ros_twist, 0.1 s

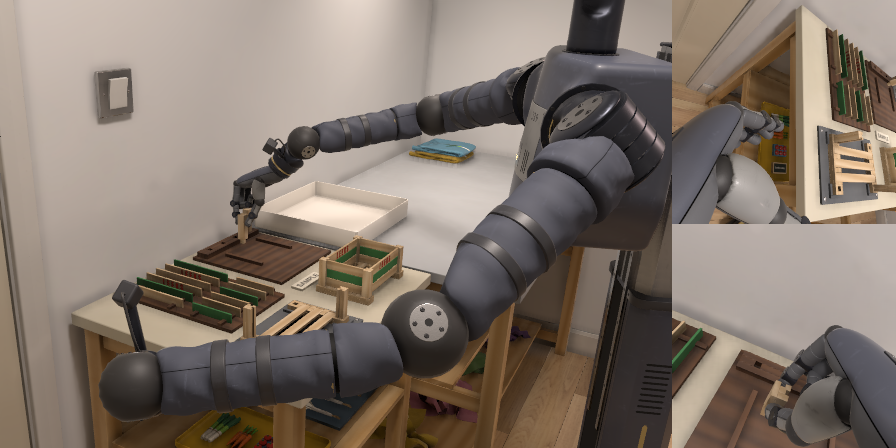R 661 -342 94, 14 31 -94, 92 -38 1, 4, tips 15 32 124, 16 58 125, 7 44 66, -10 40 58, -21 41 53. L 566 279 112, -50 -83 -26, -81 33 49, 96, tips 15 12 123, 21 -106 124, 4 -106 125, -13 -107 122, -28 -104 102. Camera 314 1068 609, 9 -94 -34, -99 -11 4

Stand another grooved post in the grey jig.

right_twist: {linear: {x: -0.108, y: 0.225, z: 0.012}, angular: {x: 0.00, y: 0.00, z: 0.00}}
right_gripper: {position: 0.000}
right_thumb: {thumb_x: 0.000, thumb_y: 0.000, thumb_z: 0.000}
right_index: {index_x: 0.000, index_y: 0.000, index_z: 0.000}
right_middle: {middle_x: 0.000, middle_y: 0.000, middle_z: 0.000}
right_ring: {ring_x: 0.000, ring_y: 0.000, ring_z: 0.000}
right_little: {little_x: 0.000, little_y: 0.000, little_z: 0.000}
left_twist: {linear: {x: 0.000, y: 0.000, z: 0.000}, angular: {x: 0.00, y: 0.00, z: 0.00}}
left_gripper: {position: 0.096}
left_thumb: {thumb_x: 0.000, thumb_y: 0.000, thumb_z: 0.000}
left_index: {index_x: 0.000, index_y: 0.000, index_z: 0.000}
left_middle: {middle_x: 0.000, middle_y: 0.000, middle_z: 0.000}
left_ring: {ring_x: 0.000, ring_y: 0.000, ring_z: 0.000}
left_little: {little_x: 0.000, little_y: 0.000, little_z: 0.000}
